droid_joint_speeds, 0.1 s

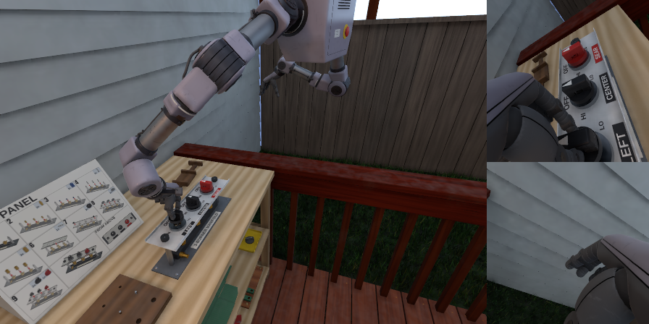R joints -13 21 129 14 -78 13, 399 -330 285, 0 0 -100, 100 0 0, 96, tips 15 -12 123, 26 105 124, 5 106 125, -16 106 122, -40 102 103. L joints -40 73 63 142 -59 -121, 161 637 163, 0 0 -100, -55 83 0, 5, tips 14 -30 124, 21 -56 126, 5 -45 63, -12 -43 56, -28 -40 51. Torso joints 692. Base. Camera -401 993 686, 53 -69 -49, -80 -59 -4

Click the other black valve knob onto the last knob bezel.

[0.00, -0.01, 0.00, 0.00, 0.00, -0.01, 0.00, 0.000, 0.000, 0.000, 0.000, 0.000, 0.000, 0.000, 0.000, 0.000, 0.000, 0.000, 0.000, 0.000, 0.000, 0.000, 0.21, -0.14, -0.10, -0.25, -0.09, 0.07, 1.00, 0.000, 0.000, 0.000, 0.000, 0.000, 0.000, 0.000, 0.000, 0.000, 0.000, 0.000, 0.000, 0.000, 0.000, 0.000, 0.000, 0.000, 0.000, 0.00]
